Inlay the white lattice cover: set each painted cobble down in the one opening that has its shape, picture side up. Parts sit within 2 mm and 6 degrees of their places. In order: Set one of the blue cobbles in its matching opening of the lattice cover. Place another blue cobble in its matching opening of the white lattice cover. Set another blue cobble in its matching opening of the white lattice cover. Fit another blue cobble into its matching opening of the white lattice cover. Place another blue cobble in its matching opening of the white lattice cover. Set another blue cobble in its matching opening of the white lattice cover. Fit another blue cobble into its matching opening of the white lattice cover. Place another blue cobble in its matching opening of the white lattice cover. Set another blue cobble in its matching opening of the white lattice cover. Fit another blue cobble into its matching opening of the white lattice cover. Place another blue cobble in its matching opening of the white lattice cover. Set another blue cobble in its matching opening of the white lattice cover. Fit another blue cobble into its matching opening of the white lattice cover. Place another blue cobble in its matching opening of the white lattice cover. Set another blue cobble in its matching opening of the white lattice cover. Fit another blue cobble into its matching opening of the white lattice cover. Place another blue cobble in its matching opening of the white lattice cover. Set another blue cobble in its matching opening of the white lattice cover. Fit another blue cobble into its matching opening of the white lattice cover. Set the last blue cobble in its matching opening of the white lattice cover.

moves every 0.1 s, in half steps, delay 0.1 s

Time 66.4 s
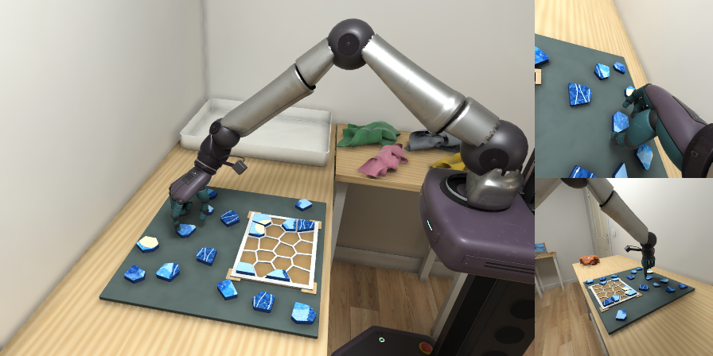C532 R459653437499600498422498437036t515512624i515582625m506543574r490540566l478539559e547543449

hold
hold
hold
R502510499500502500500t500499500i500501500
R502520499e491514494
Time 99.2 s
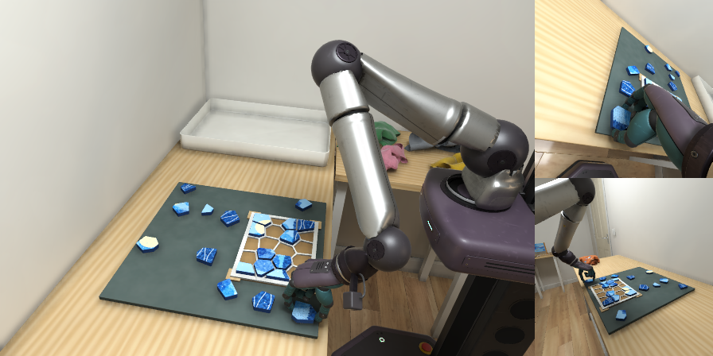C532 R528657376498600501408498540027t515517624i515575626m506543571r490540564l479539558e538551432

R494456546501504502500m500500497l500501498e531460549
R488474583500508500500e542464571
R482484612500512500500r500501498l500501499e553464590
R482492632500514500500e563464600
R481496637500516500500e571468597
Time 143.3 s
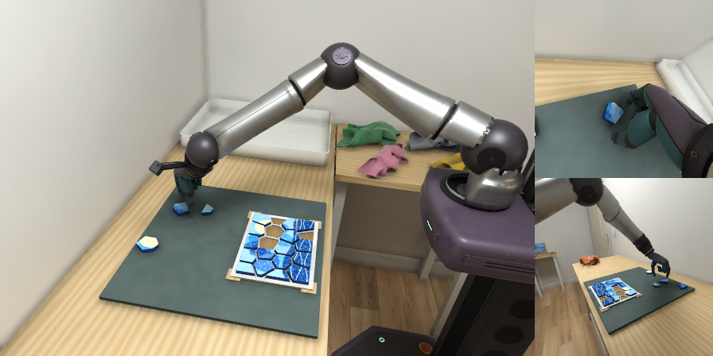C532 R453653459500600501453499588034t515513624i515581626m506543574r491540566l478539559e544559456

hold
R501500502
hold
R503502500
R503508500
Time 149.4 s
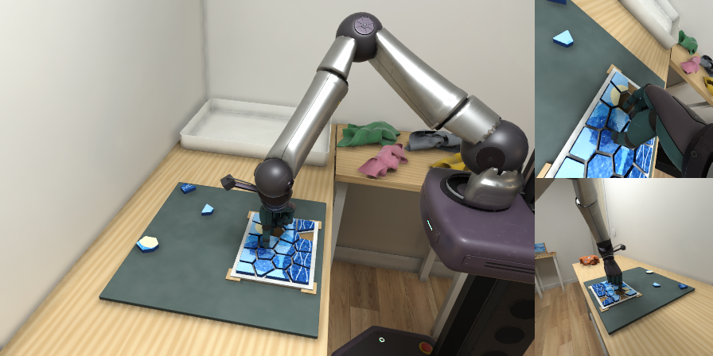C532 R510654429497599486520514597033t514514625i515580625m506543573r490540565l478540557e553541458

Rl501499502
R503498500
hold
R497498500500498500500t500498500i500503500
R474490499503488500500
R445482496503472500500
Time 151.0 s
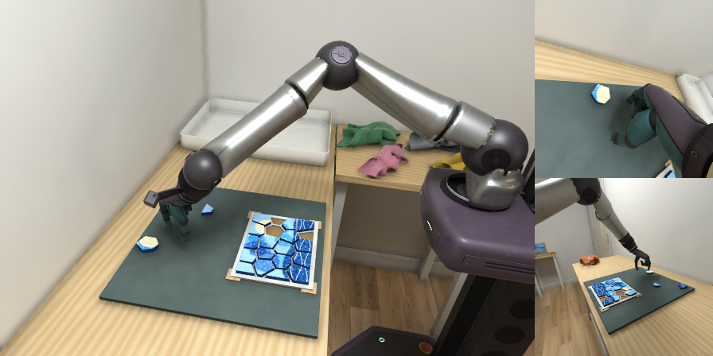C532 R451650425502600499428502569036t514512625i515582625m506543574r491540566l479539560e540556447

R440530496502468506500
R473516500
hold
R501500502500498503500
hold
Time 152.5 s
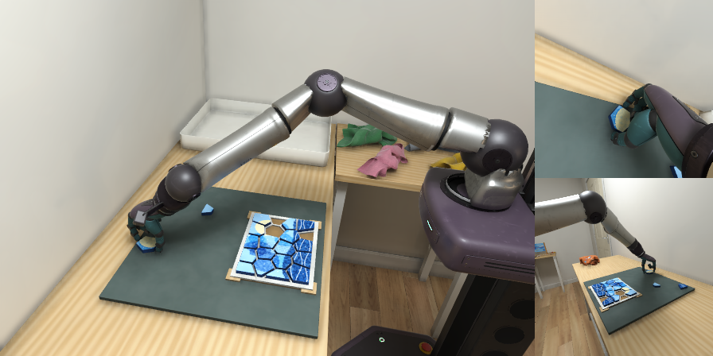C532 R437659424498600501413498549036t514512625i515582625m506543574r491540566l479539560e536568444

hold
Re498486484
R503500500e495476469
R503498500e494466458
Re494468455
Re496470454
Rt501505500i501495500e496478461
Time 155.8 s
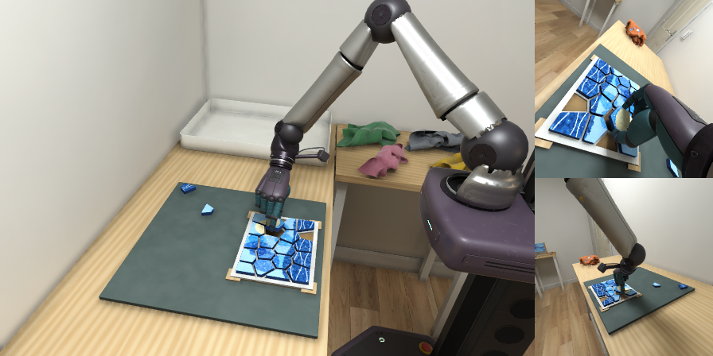C532 R514654442495599485472485405028t515517624i515576626m506544568r490541560l478540555e569534470

R502500499499500498500
hold
hold
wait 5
R502504499501502502500
R502510496
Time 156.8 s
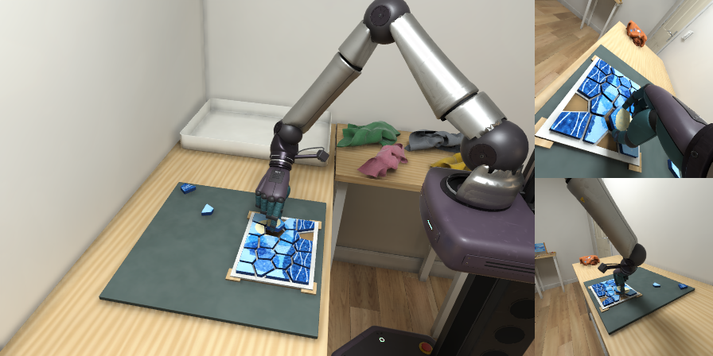C532 R515654442496599485473484405028t515517624i515576626m506544568r490541560l478540555e569534470

R502516496
R502516499
hold
hold
hold
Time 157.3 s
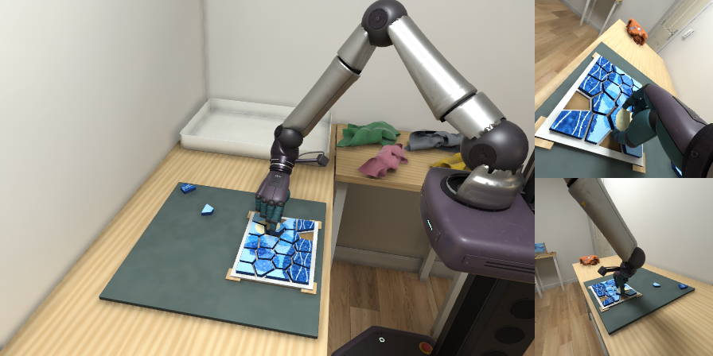C532 R515657441495599485472485405028t515517624i515576626m506544568r490541560l478540555e568536471

hold
Rt501503500i500497500
Rt501500500i500499500
Rt500498500i500502500
Rt499496500i500504500
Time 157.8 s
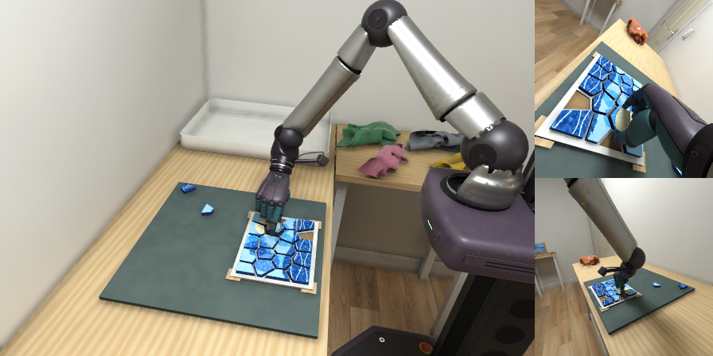C532 R515657442495599485472485405029t515516624i515577626m506544568r490541560l478540555e568536471

hold
Rt500498500i500503500m500500501r500500501l500500501
R502500499500498500500m500500503r500500502l500500502
R502496499m500499505r500499503l501499503
R502480499500500500500r500499503l501499503
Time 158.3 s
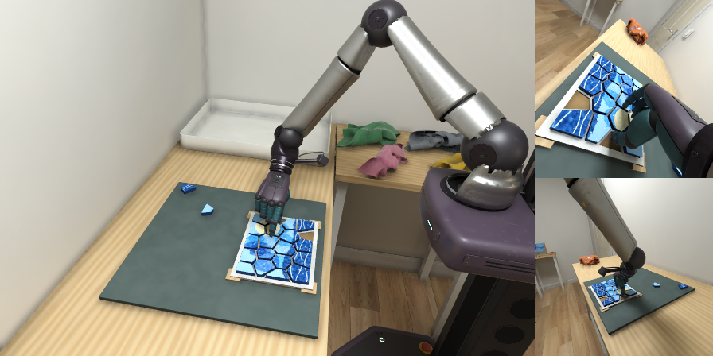C532 R515657441495599485473485405035t515513624i515581626m506544570r490540562l478540556e568536471

R502466499m500500503r500500502
R502468499r500500502l500500502
hold
hold
hold
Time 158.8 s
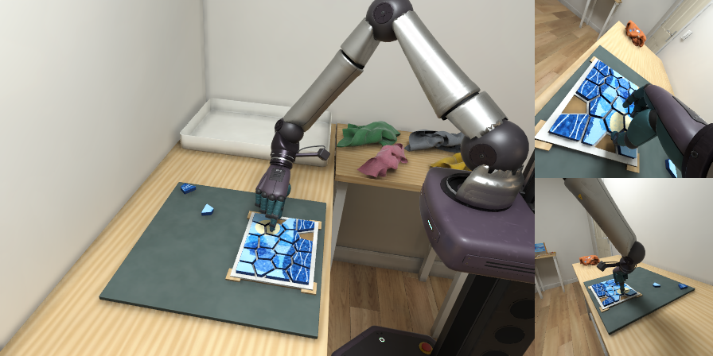C532 R515652441495599485472485405035t515513624i515581626m506544574r490540565l478539559e570533470

R485488506500516500500t500505500i500495500
R468482514502536499500
R439480525503562498500t500505500i500495500e510480490
R418486533505584496500t500504500i500494500
R401492540506598495500t500504500
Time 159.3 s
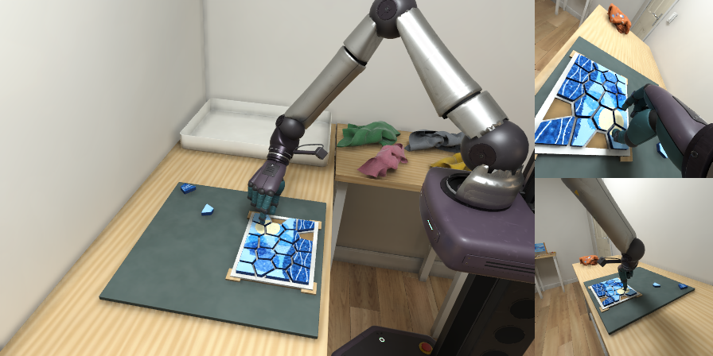C532 R507650444493599488450486414027t515518624i515576626m506544574r490540565l478539560e571531469

R395494542506602495500t500504500
R395496542505604494500i500495499r500501500
R393498543505604494500i500499500r500500501
R393502543504606492500
R396508541502602493500e467554516
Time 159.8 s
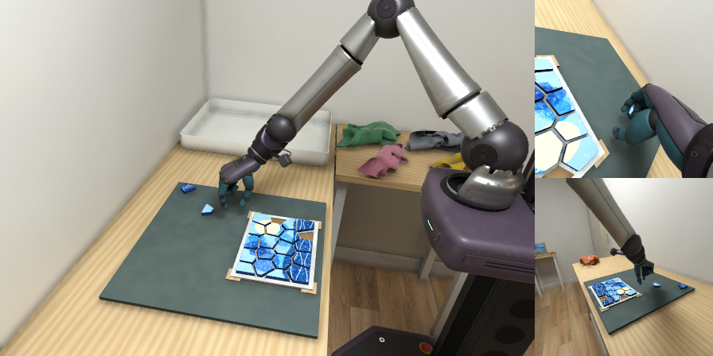C532 R484649454493600497404492472020t515522624i515570626m506544574r490540566l478539560e569530467

R413520534502586493500e464566521
R436530527501566494500
R463526517500540497500
hold
R496504501
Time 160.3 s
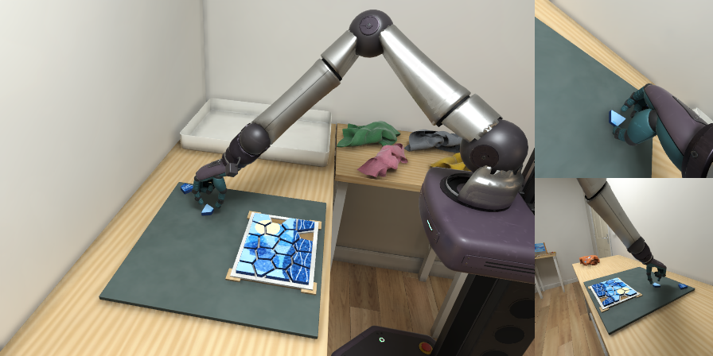C532 R469654460497600500403497524020t515522624i515571626m506544574r490540566l478539560e561541469

hold
hold
R500508500
R501518502
R501526502
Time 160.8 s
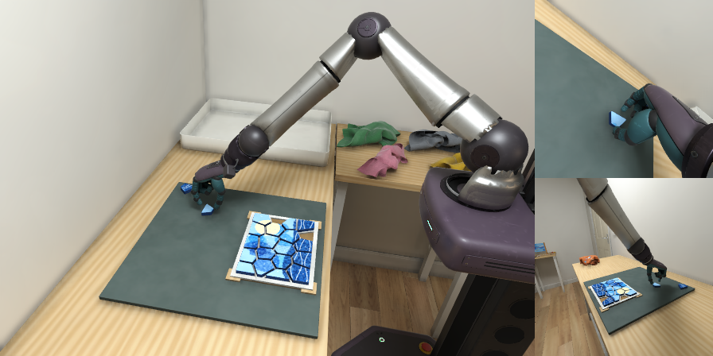C532 R469655460497600501403497525020t515522624i515571626m506544574r490540566l478539560e560543469

R501524502
R500516500
hold
hold
hold
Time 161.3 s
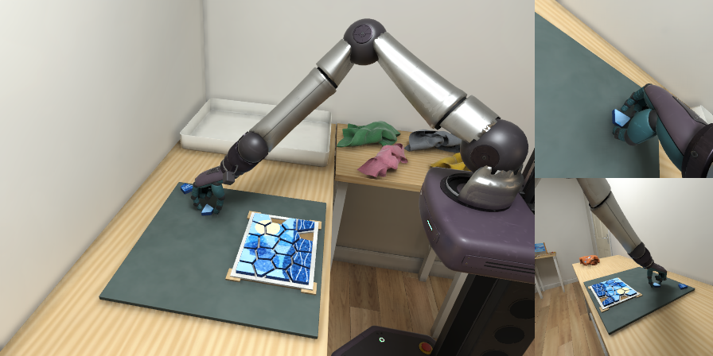C532 R468659461497600501403497525020t515522624i515571626m506544574r490540566l478539560e559546470

Rt500505500i500494500
hold
Rt500505500i500493500
Rt500504500i500493500
Rt500501500i500497499
R503494500t500505499i501494498m500500499r500501498l500500499
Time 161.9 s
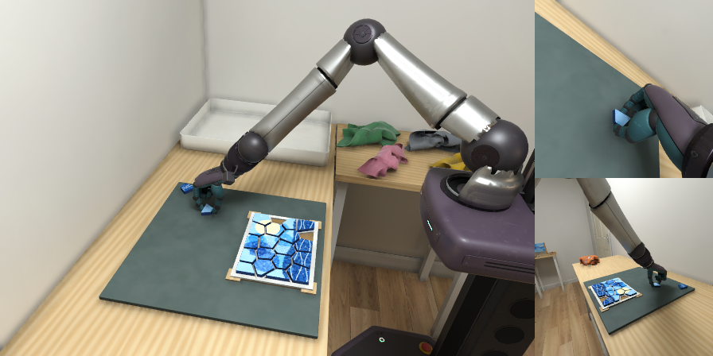C532 R468659461497600501403497525013t515526625i515564626m506544574r490540566l478539560e559546470

R503472500m500500497r500500497l501500497
R504448499500502500500t501508498i501494498r500500497
R519444496500514500500m500500497r500500497l501500497e518454484
R540456491499532496500t500506499m500500497e519456486
R569474487497560492500
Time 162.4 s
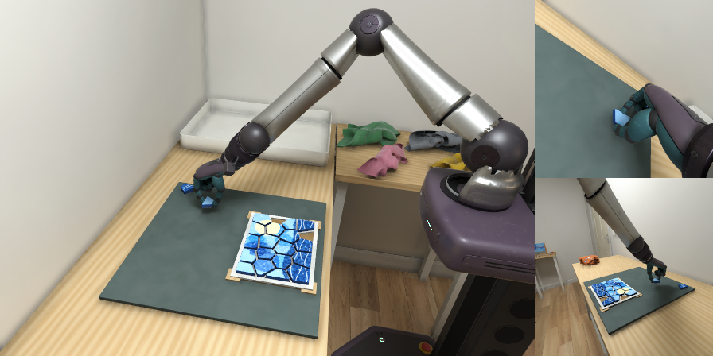C532 R470652460497600501404497529012t515527624i515564625m507544570r490540562l479539556e561540468

R591484483495584489500m500500498r500501498l500501499
R607492481493598490500
R613496482492602489500
R616498482490604490500
R617500481489604491500
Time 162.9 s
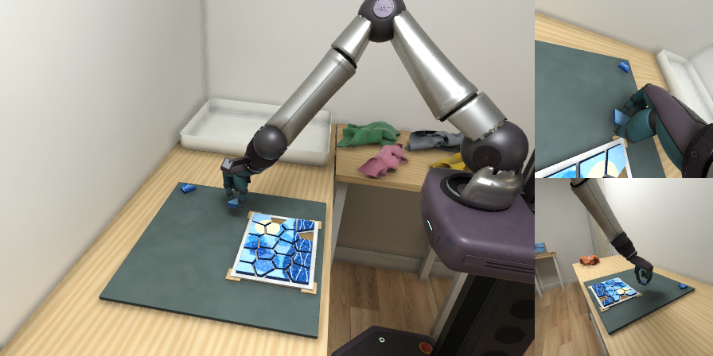C532 R490649457503600495441505581012t515527625i516564625m507544568r490541560l479540555e563532462

R617502481488604494500
R616508482486600495500e508492501
R598520485489586498500e503504508
R573532489492566499500
R544528493496538498500
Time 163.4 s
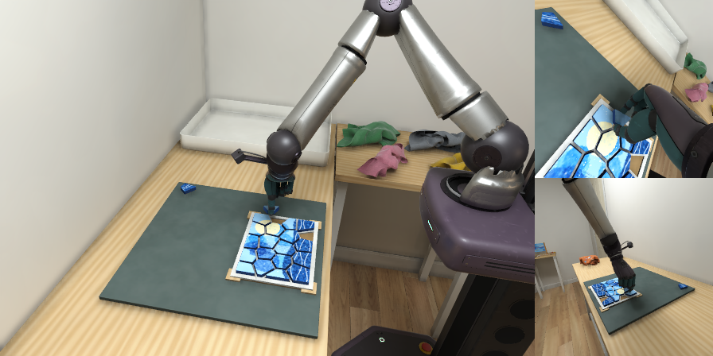C532 R513651453498599485509515599012t515527625i516564625m507544568r490541560l479540555e564528460

R519516496
R507504500499504498500
hold
Rt501507498i500494499m500500499r500501499l500500499
R502500499
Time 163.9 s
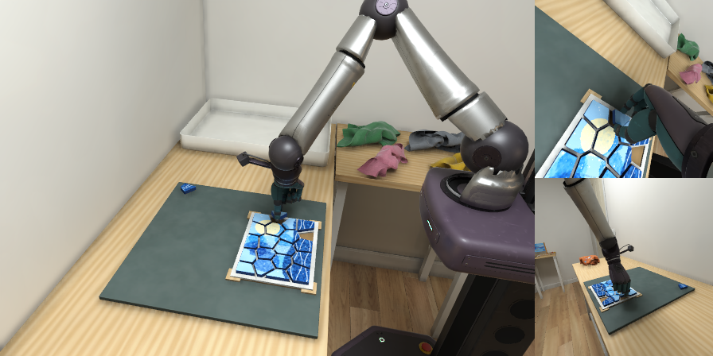C532 R517654452497599484520516597012t515527625i515564625m507544568r490541560l479540555e563530460

R500504500500502500500
R501508502500504500500
R501512502
R501512502
hold
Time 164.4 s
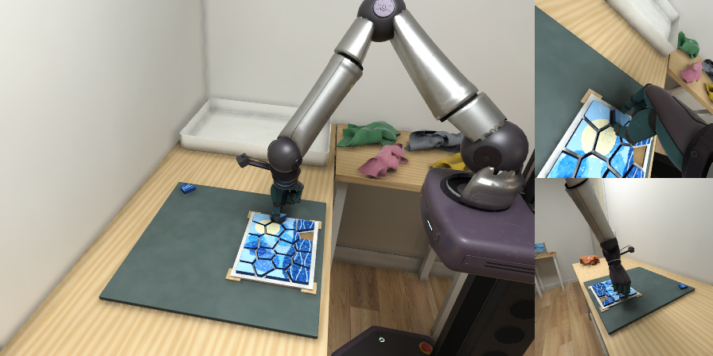C532 R517656452497599484522516596012t515527624i515564626m507544567r490542559l478540554e563531461

hold
R503500500
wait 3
Rt501505499i501495499
Rt500502500i500498500
Rt500499500i500501500
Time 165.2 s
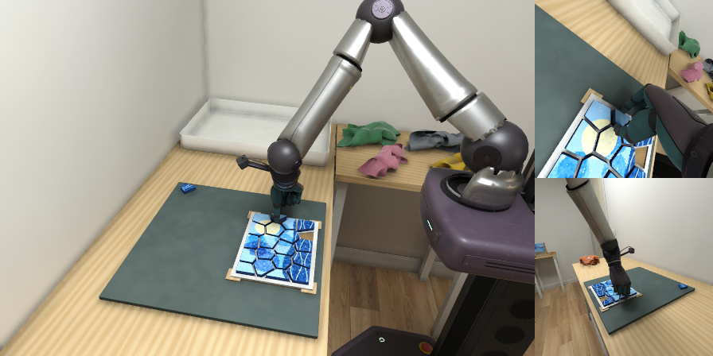C532 R517657452497599484522516596012t515527624i515564626m507544567r490542559l478540554e562532461

Rt500497500i500503500
Rt500496500i500504500
hold
Rt500499500i500503500m500500502r500500502l500500502
R502496499500498500500i500502499m500499505r500499505
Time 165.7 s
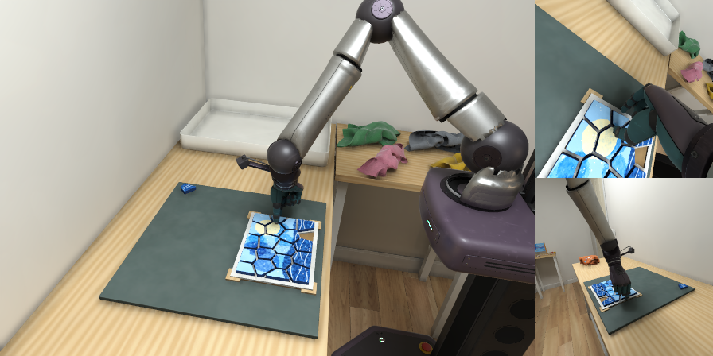C532 R517657452497599484522516596018t515523624i515569626m507544567r490542559l478540554e562532461

R502482499500500500500i500501499m500500505
R503468500m500499503r500499503l500500502
R503470500m500500502r500500502
Rm499500502l500500502
hold
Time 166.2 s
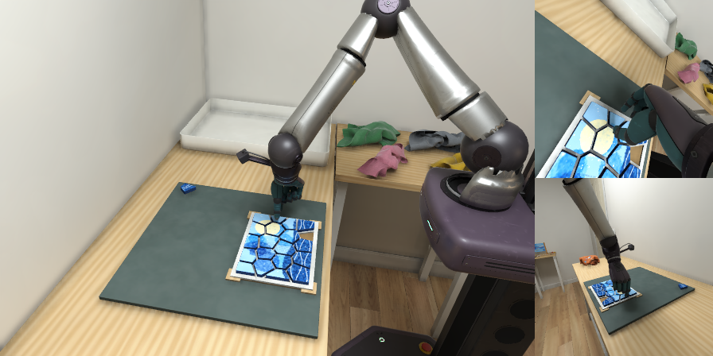C532 R517653452497599484522516596018t515523624i515570625m507543572r490540565l478540557e564529460

hold
R473490514503488500500t500495500i500505500l500499501
R441482531504472499500l501499502
R399480551507452500500l501499501
R371486564510436500500t500498500
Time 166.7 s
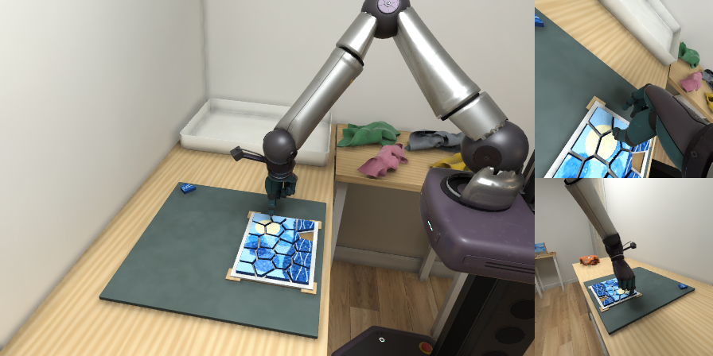C532 R511651455499599486512514598025t515519624i515575625m506543574r490541566l479539559e564529460

R355492573512428503500
R349496575514424505500
R349496578512424506500
R349498578512424506500
R350500579511424509500
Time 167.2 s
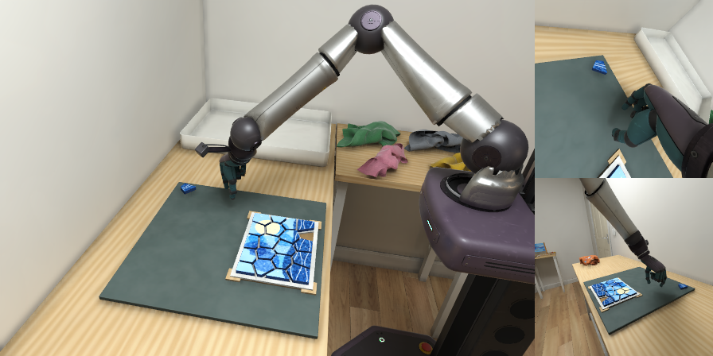C532 R483649469503600493465508593026t515518624i515576625m506543574r490541566l479539559e559538464

R353506577513426511500
R373520567510436510500
R400532553507450510500
R440530534505470506500
hold
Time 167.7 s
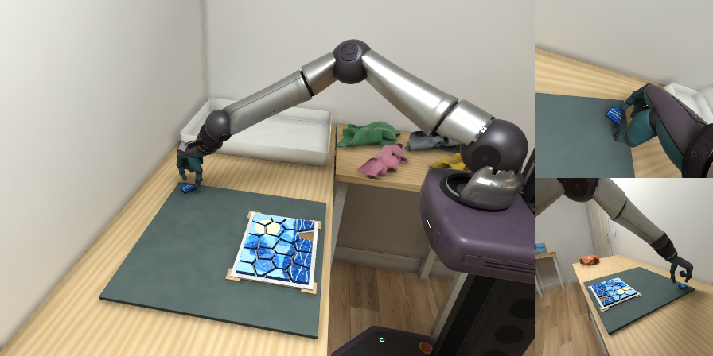C532 R451653486500600501422499563026t515518624i515576625m506543574r490541566l479539559e554557470

R492504503501494504500
R500498500500498503500
hold
hold
R503510498
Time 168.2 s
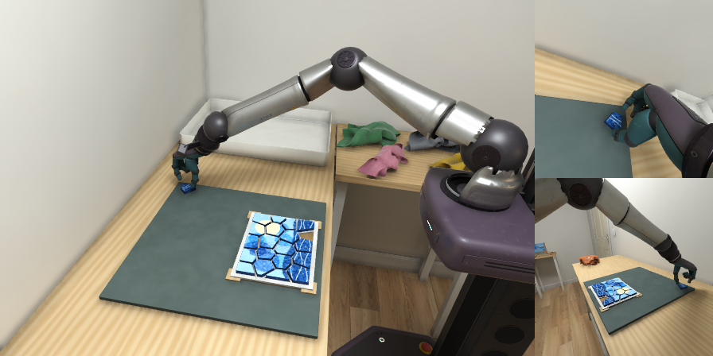C532 R449654487498600502420497560026t515518624i515576625m506543574r490541566l479539559e553562471

R503520498
R503526498
R502522499
R502514499
hold
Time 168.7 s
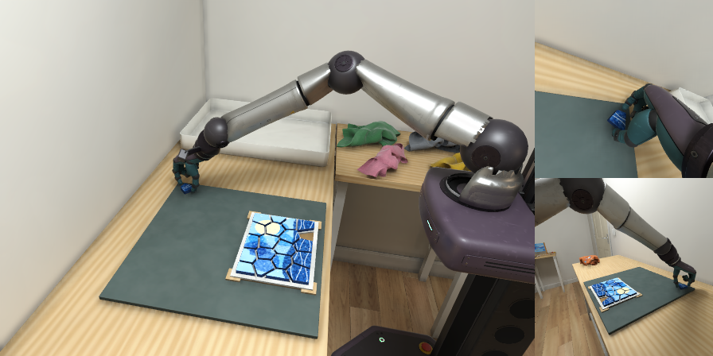C532 R449659487498600502420497560026t515518624i515576625m506543574r490541566l479539559e552564471

hold
hold
Rt500505500i500496500
hold
Rt500505500i500496500
R502498499500498500500t500504500i500496500
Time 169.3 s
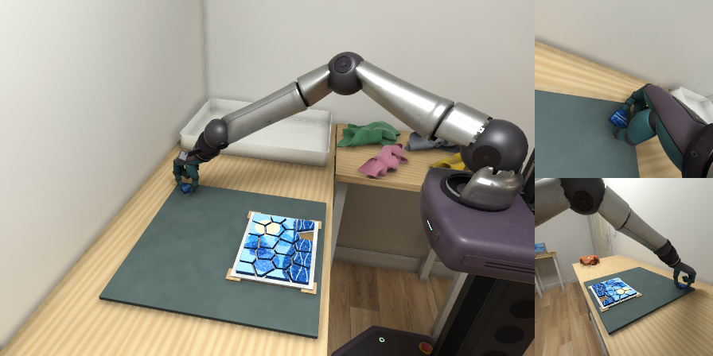C532 R449659487498600502420497560022t515522624i515573625m506543574r490541566l479539559e552565471

Rt500504500i500496500
R502494499t500499500i499500500
R503472500t500503499i500496499m500500499r500500499l500500499
R506448498m501500497r500500498l500500498
R523442488501496502500t500505499i500495499r500500497l500500497
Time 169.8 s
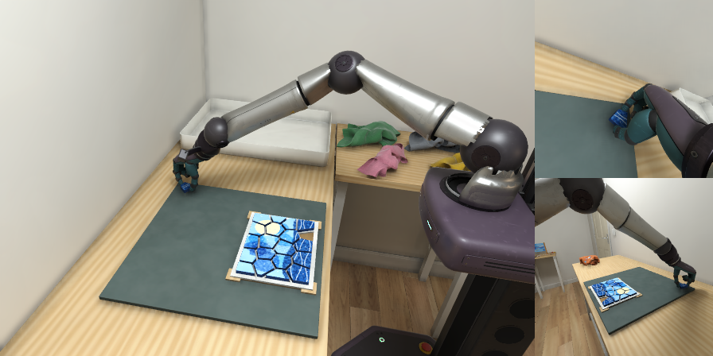C532 R449657487498600502419497559018t515524624i515571625m506543573r490541565l479539559e552564471

R549454472501492502500m500500497r500500497
R587472449502482503500m500500497l500501498
R618484431502476503500r499501498e564400510
R641492422502472503500l500501498e574406513
R648498417501470504500m500501499e582428524
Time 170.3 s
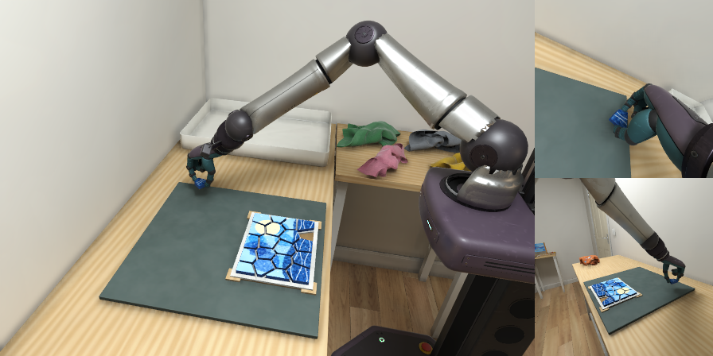C532 R464649478495600503414494550018t515524624i515570625m507543569r490541561l478540555e561548473

R649500416501468504500r500500499e589452537
R648500415501468504500e594474548
R648500415501468504500e596490554
R645498414501470504500e596500554
R645498414501468504500e595508549
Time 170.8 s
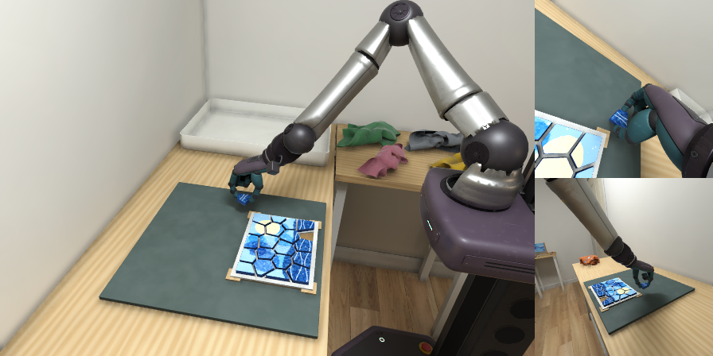C532 R496649460491600504405491529018t515524624i515570625m507544568r490541560l478540554e580537481

R645500417499468506500e596516547
R645502417499468506500e593524543
R642506419499470506500e587534541
R618520431501476504500e565552542
R588532448500482503500
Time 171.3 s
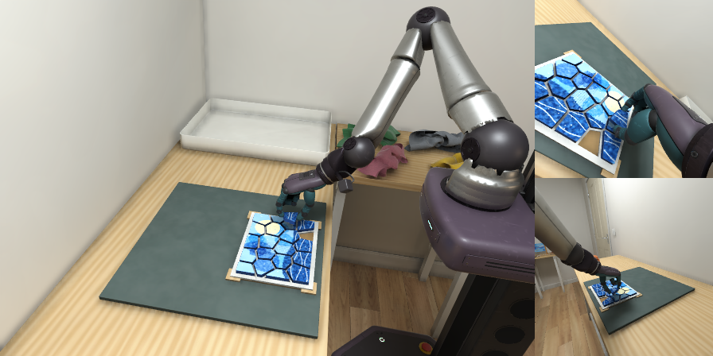C532 R527650442487599501401486506018t515524624i515570625m507544568r490541560l478540554e601541491

R549528469
R522514486
R506504495500498500500
hold
hold
R502504499500498500500
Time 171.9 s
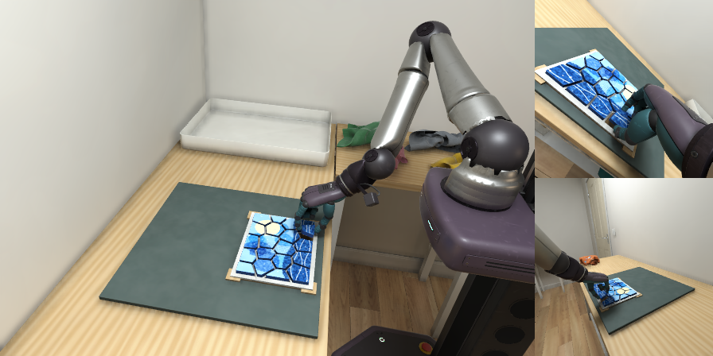C532 R536654437485599500401485500018t515524624i515570625m507544568r490541560l478540554e606549496

R503508498
R505512496500498500500
R503512498500498500500
R502508499
hold
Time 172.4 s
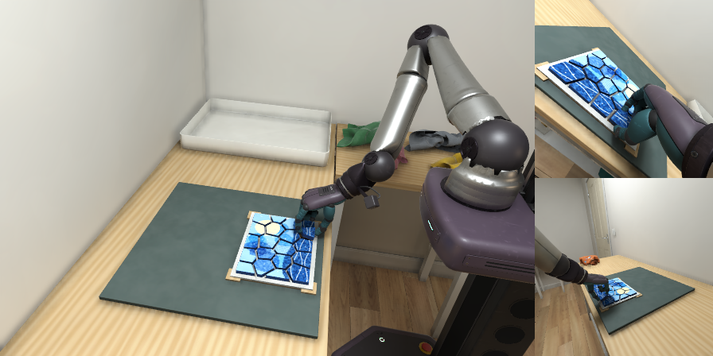C532 R536656437485599500401485499018t515524624i515570625m507544568r490541560l478540554e606551497

hold
R502500499
hold
Rt500504500i501497500
Rt500501500i500499500
Rt500499500i500501500
Rt500497500i500503500
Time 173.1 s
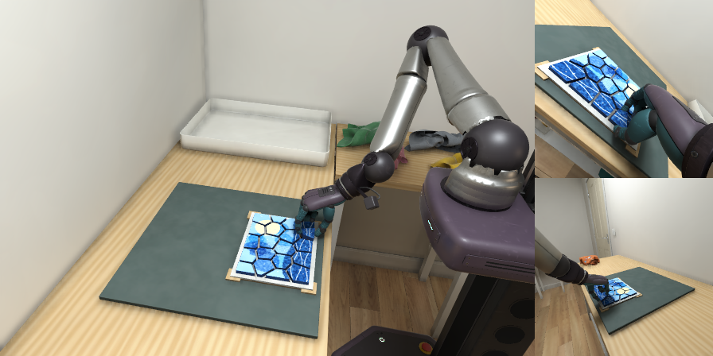C532 R536657437486599500401486498019t515524624i515571625m507544568r490541560l478540554e606552497

hold
R502498499500498500500t500497500
Rm500499503r500500502l500500502
Rm500499505r500500503
R500496500m500500505r500501503
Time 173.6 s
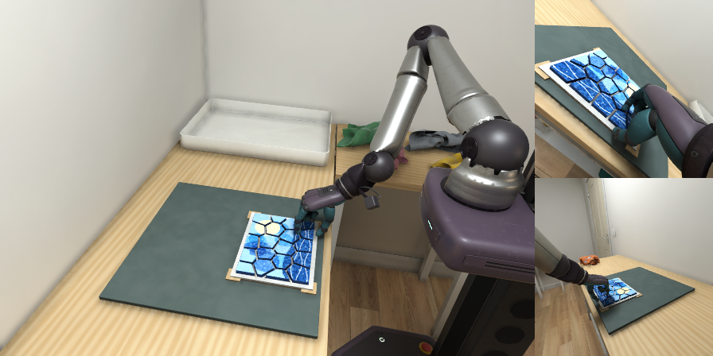C532 R536657437486599500401486498023t515520624i515574625m507544569r490541561l478540555e606552497

R500484500r500500502l500500502
R502470499500502500500m500500502r500500502
R502472499t500499500
Rr500500501l501500501
R502494499r500499501
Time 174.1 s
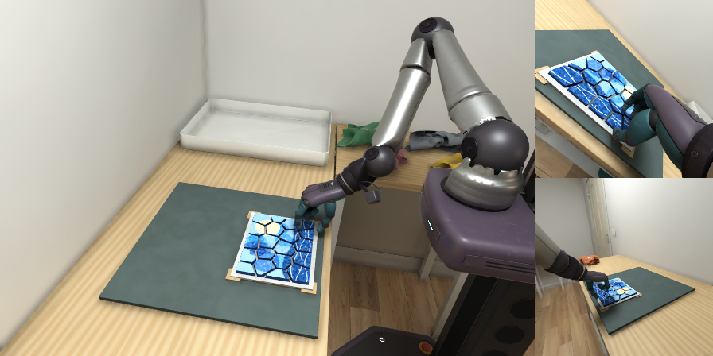C532 R536653437486599500401486498024t515520624i515574625m507543574r490541564l478540558e607547495

hold
Rr500499501l500499501
R500494500t500494500i500506500
R498472504500500497500t500483500i500518500e506454478
R495444511500500493500e513402446
R488416524501500487500e522350405
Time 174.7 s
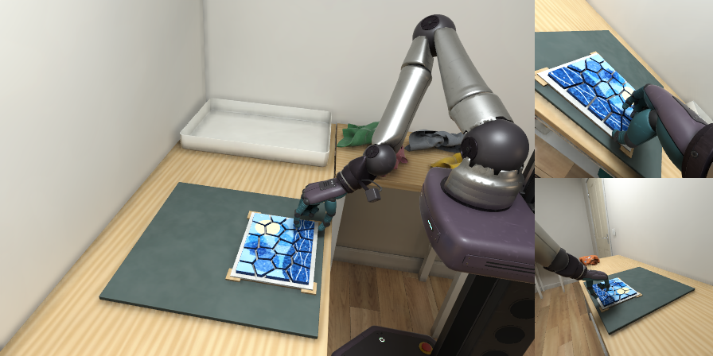C532 R536651437486599500401486498035t515513625i515581626m507543574r490540566l478539559e607544494

R481398536501500484500
R475396543501500484500
R473402547501500487500
R476422542500500490500
R481442536500500493500
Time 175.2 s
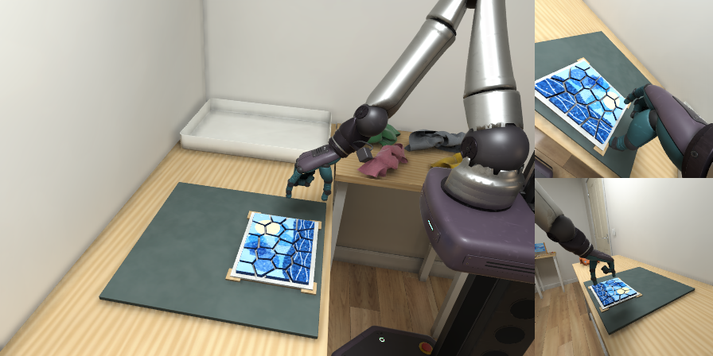C532 R532632445496600501400496498050t515502624i515592625m507543574r490540566l478539559e612511466

R490466520
R495484511
hold
hold
hold
